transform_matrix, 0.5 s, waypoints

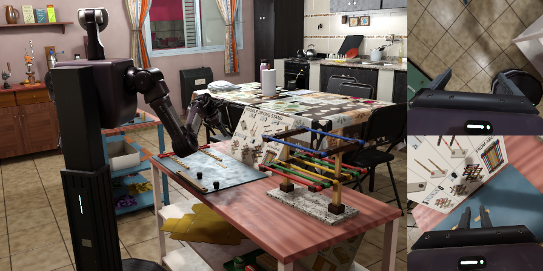R 494 -401 196, 34 -38 -86, -93 -28 -24, 21. L 386 462 65, 13 9 -99, 0 -100 -9, 110. Base. Camera -1305 -993 725, 89 35 -27, 35 -93 -5
right matrix: 0.152 -0.929 0.338 0.494 -0.879 -0.283 -0.384 -0.401 0.453 -0.239 -0.859 0.196; gripper: 0.021
left matrix: 0.992 0.005 0.125 0.386 -0.006 -0.996 0.086 0.462 0.125 -0.086 -0.988 0.065; gripper: 0.110
base: 0.000 0.000 0.000

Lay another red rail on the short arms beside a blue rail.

right matrix: 0.469 -0.819 0.330 0.575 -0.773 -0.561 -0.294 -0.231 0.426 -0.117 -0.897 0.134
left matrix: 0.992 0.005 0.125 0.386 -0.006 -0.996 0.085 0.463 0.125 -0.085 -0.988 0.065
